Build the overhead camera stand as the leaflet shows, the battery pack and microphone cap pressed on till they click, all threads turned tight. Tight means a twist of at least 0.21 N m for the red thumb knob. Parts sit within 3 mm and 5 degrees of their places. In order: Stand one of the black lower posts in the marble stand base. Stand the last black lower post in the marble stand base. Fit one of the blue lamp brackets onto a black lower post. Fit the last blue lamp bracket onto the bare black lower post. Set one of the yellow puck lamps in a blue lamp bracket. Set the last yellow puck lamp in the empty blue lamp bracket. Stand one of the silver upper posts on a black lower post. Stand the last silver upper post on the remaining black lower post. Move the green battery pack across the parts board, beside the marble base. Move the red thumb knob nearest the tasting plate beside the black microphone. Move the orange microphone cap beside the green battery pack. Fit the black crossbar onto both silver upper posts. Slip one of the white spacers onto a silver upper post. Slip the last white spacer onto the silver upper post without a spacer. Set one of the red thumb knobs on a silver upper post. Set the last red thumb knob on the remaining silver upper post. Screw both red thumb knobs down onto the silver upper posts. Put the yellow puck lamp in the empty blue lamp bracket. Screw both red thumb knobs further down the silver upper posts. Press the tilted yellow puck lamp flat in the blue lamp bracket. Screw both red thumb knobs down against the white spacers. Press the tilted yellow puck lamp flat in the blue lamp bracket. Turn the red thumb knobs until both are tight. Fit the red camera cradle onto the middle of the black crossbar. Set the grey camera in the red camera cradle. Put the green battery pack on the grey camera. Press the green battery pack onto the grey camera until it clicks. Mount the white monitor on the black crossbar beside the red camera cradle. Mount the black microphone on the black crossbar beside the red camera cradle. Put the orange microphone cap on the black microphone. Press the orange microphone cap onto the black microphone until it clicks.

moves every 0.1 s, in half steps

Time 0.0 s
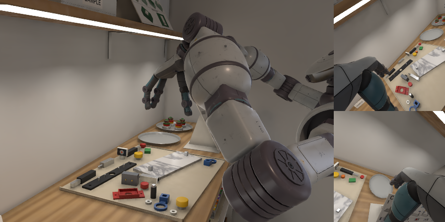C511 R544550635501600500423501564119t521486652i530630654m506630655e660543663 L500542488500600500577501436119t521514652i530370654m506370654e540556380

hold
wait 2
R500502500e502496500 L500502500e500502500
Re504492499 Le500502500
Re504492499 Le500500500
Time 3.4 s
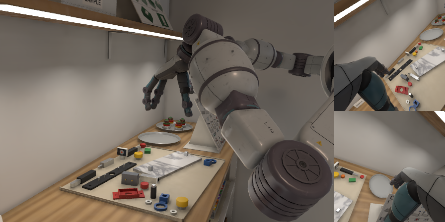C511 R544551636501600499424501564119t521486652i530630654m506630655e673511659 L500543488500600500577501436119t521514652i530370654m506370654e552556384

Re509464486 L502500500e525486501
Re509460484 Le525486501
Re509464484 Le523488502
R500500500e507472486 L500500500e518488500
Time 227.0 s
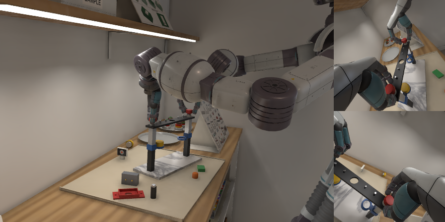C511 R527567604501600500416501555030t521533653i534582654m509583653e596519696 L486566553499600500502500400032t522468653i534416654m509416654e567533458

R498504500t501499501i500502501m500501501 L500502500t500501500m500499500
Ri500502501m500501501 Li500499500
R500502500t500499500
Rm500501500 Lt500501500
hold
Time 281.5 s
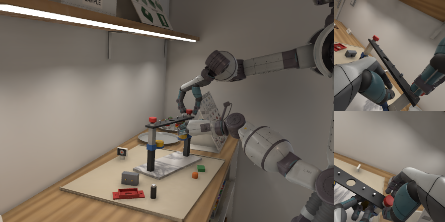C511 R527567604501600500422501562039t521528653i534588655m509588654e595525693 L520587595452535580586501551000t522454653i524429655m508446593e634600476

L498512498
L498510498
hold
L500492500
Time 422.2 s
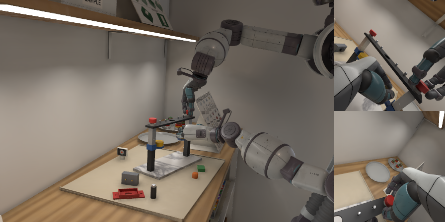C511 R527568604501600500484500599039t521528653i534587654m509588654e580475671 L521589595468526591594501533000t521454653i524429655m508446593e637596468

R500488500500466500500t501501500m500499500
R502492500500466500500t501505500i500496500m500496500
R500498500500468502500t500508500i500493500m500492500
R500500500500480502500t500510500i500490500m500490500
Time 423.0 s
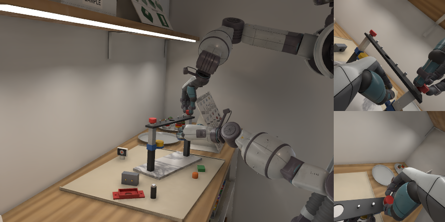C511 R527567604500600500473500596022t521538652i533580653m509581654e582472674 L521589594468526591594501533000t522455653i524429655m508446593e637596468

R500504500500534500500t502520494i499492498m499490496
R502504502500532498500t504522494i499490498m499487496
R500504502500530498500t506523493i499490498
R500506502500528500500m500487495
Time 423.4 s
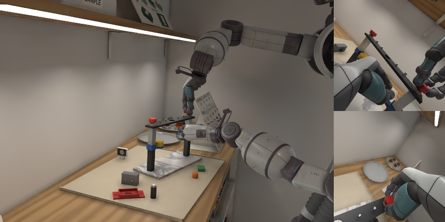C511 R527567604501600500495500600020t517538652i534578654m508581654e580475670 L521589594468526591594501533000t522454653i524429655m508446593e637596468

R502506502500526500500t508524492e494508489
R502506502500522498500
R500506502500520498500 Lt499499500
R500506502500514500500t510524493
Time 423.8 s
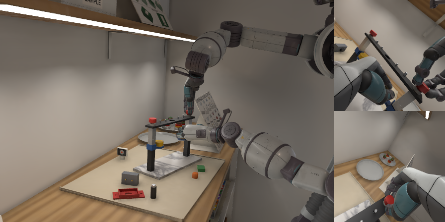C511 R527567604501600500510500599020t516539652i534578654m509581654e579477668 L521589594468526591594501533000t522454653i524429655m508446593e637596468

hold
hold
Lt499500499
hold
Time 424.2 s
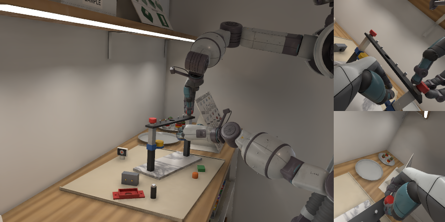C511 R527568604501600500511500599020t520538653i534576653m509580653e579478668 L521589594468526591594501533000t521454653i524429655m508446593e637596468

R500502500500498500500
R500504502500486500500t508525492
R502506502500474500500t506519494i498495498m499490497
R502504500498480500500t501506498i499498499m500497499
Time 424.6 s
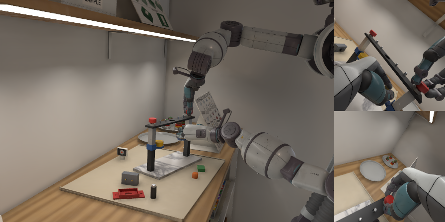C511 R527568604501600501499499600020t522538653i534578653m509580653e579477669 L521589594468526591594501533000t521454653i524429655m508446593e637596468

R502504500498492500500t498500500i500499500m500501500
Rt498500500i501500500
Rt498500500m500502500 Lt500501501
Rt499500500i500501500
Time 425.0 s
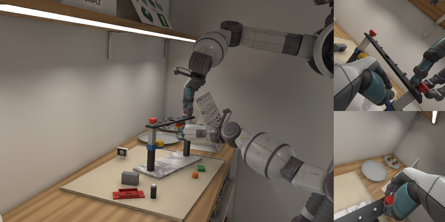C511 R527568604501600500498500600024t520536653i535578653m509582653e580476670 L521589594468526591594501533000t521454653i524429655m508446593e637596468

R500502500t499498499i500503500m500504500
Rt500493499i499508500m500506500
Rt500491500i499508501m500505501
Rt501495501
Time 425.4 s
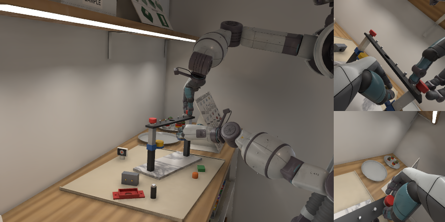C511 R527568604501600500498500600038t520528653i534586654m509588654e580477670 L521589595468526591594501533000t521455654i524429655m508446593e637596468

R500500500500496500500
R500500500500486500500
R500500500500474500500 Lt500499500
R500494500500466500500e510478514
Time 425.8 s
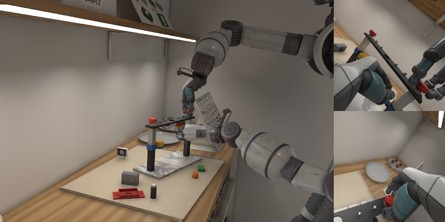C511 R527568604501600500485500599039t521528653i533587655m509588654e580476671 L521589594468526591594501533000t521454654i524429655m508446593e637596468

R500488500500464500500t500503500i500499500m500499500
R500488500500466502500t500507500i500495500m500495500
R502498500500468500500t500510500i500492500m500492500
R500502500500480500500t500505500m500490500
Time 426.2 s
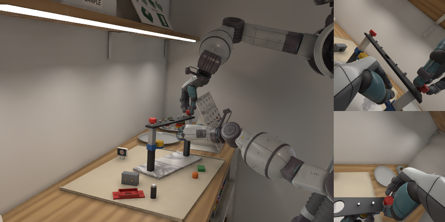C511 R527567604501600500461500592026t521535653i533581655m509582654e583472675 L521589595468526591594501533000t522454654i524429655m508446593e637596468

Rt500504500i500495500m500495500 Lt500501500
R498502502500514500500t501504499i500498500m500499500
R500504500500530500500t502516495i499495498m499495497e491510484
R500506500500536500500t503526491i499490496m499490495
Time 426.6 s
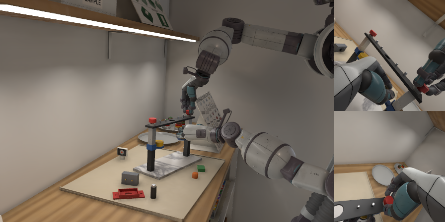C511 R527567604501600500473500596022t520537653i534579654m509581654e582472674 L521589595468526591594501533000t522455654i524429655m508446593e637596468

R500504500500534500500t503528491i498488496m499487495
R500504500500532500500t505526491
R500504502500530500500m499486495
R500506502500528498500e492510486
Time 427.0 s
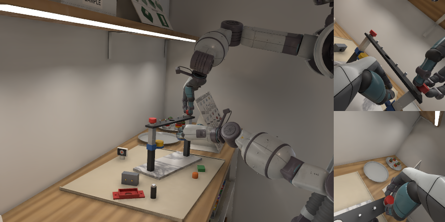C511 R527567604500600500495500600020t516539652i534577654m508581654e580476671 L521589594468526591594501533000t522455654i524429655m508446593e637596468

R502506502500526498500t509525492
R502506502500524498500
R502506502500520500500t511526492
R502506502500512500500
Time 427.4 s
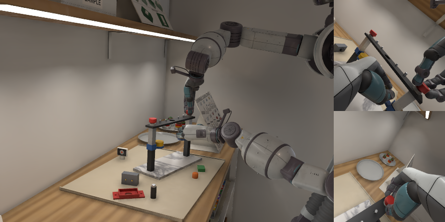C511 R527567604500600500510500600020t515538652i534577654m508581654e579477669 L521589594468526591594501533000t522455654i524429655m508446593e637596468

Rt513526491m500486494
hold
hold
R500506502500486500500 Lt499499500
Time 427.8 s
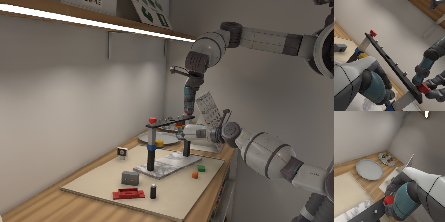C511 R527568604501600500509500600020t516538652i534577654m509581654e579478668 L521589594468526591594501533000t522455654i524429655m508446593e637596468

R500506502500474500500t510520495i498492498m499489496 Lt499499499
R502506502500480500500t503507499i499497499m500496499
Rt498500500i500499500m500501500
Rt498500500i500500499
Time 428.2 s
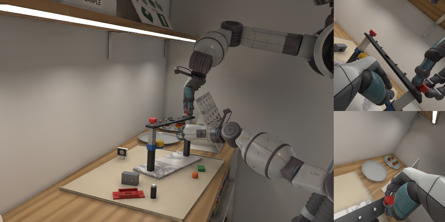C511 R527568604500600499497501600023t516536653i534578654m509581654e580476670 L521589595468526591594501533000t521453653i524429655m508446593e637596468

Rt499500500m500502500 Lt500501501
Rt500500499i500501500
Rt501498499i500503500m500503500
Rt503493500i500508501m500506500
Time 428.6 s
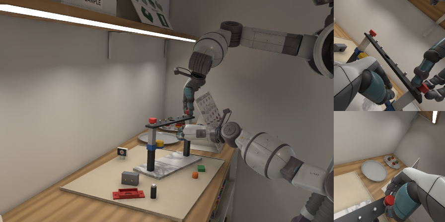C511 R527568604501600500498500600027t516534652i534581654m509584654e580477670 L521589595468526591594501533000t521454654i524429655m508446593e637596468

Rt505491500i500508500
Rt504495501i500505501m500503500
R500502500500498500500
R500502500500486500500
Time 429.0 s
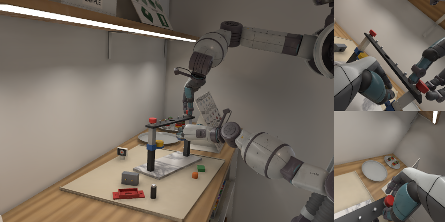C511 R527568604501600500496500600039t520528653i534587655m509588654e580477670 L521589595468526591594501533000t521454654i524429655m508446593e637596468

R500500500500472500500t501500500
R500492500500466500500t501500500e510476514
R502488500500464500500t501502500i500497500m500499500e512472514
R500490500500466500500t500506500i500494500m500495500e513476519
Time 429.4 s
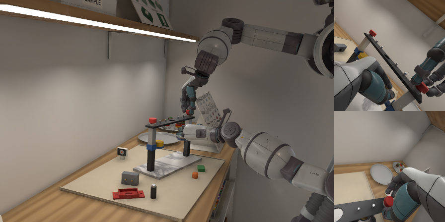C511 R527567604501600500472500596037t521529653i534586655m509587654e581473673 L521589595468526591594501533000t521454654i524429655m508446593e637596468

R500498500500468500500t500509500i500494500m500492500
R500502500500480500500t500510500i500494500m500490500
Rt500503500i500494500m500495500
R500500502500514502500t500502499i499497499m500498499
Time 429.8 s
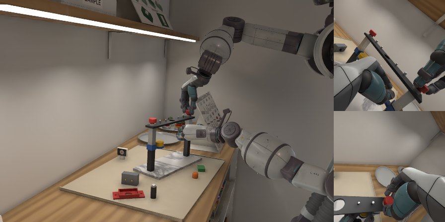C511 R527567604501600500461500592024t521535654i534579655m509580655e583471675 L521589595468526591594501533000t522454654i524429655m508446593e637596468

R500504500500530500500t501513496i499494498m499494497
R498506500500536500500t503524492i498491496m499490495
R498504500500536500500t503518495i499493498m499492497
R502504500500532500500t504519495i499492498m500490497e491512482
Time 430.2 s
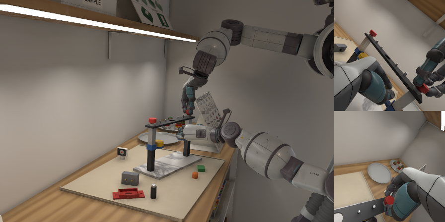C511 R527567604500600500485500599021t518537652i534577654m509580654e581475672 L521589594468526591594501533000t522454654i524429655m508446593e637596468

R502504500500530498500t506522494i498491498m500488496
R500504502500528498500t507524493i498490497m499487495 Lt500500499
R500506502500524498500t508526492i498489497m499486494
R502506502500522500500t510526492
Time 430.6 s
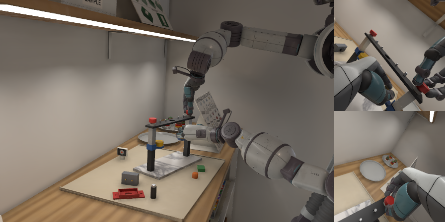C511 R527567604501600500503500600020t516538652i534575654m509580654e579477669 L521589594468526591594501533000t522454653i524429655m508446593e637596468

R502506500500520500500
R502506500500514500500
R502506500500506498500
Lt499500501
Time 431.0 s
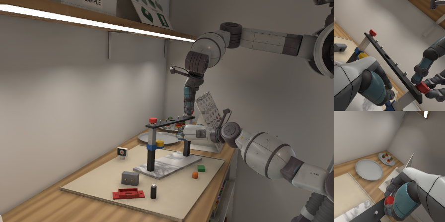C511 R527568604501600500511500599019t519537653i534574654m509580654e579478668 L521589594468526591594501533000t522454653i524429655m508446593e637596468

hold
R502504502500498500500t509527491i498493497
R502506502500486500500
R502506500498474500500t506521494i498495498m499490496e504486509
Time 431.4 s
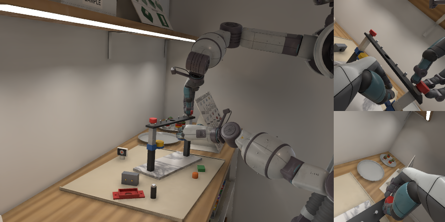C511 R527568604501600501504499600018t524538653i534573653m509579653e579478669 L521589594468526591594501533000t521454654i524429655m508446593e637596468

R502504500498478500500t498506498i500499500m500497499
Rt494499500i500500501m500501501
Rt494498500i501500501m501502501
Ri500501500
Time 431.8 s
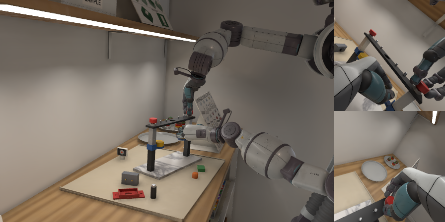C511 R527568604501600500498500600022t521535653i535575654m509581654e579476670 L521589594468526591594501533000t522454654i524429655m508446593e637596468

Rt498499500m500502500 Lt499500499
Rt498498500i500503500m500504500
Rt499494499i500511500m500507500
Rt500492499i500514500
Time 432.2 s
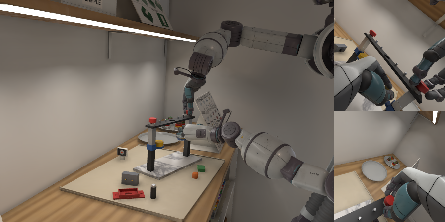C511 R527568604501600500497500600033t519531653i534582654m509586654e580476670 L521589595468526591594501533000t521454653i524429655m508446593e637596468

Rt501495500i499509500m500503500
Rt502499501i499503501 Lt500500501
hold
R500500500500498500500
R500500500500486500500i500499500
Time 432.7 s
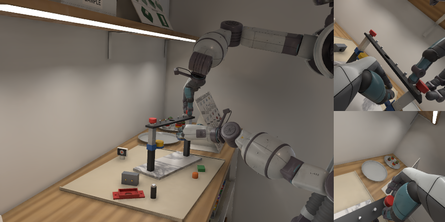C511 R527568604501600500497500600039t521528653i533588655m509588654e580476670 L521589595468526591594501533000t521454654i524429655m508446593e637596468

R500500500500474500500
R500494498500466500500
R500488498500464500500t500503500i500498500m500499500
R500490500500466502500t500506500i500495500m500495500 Lt500500499
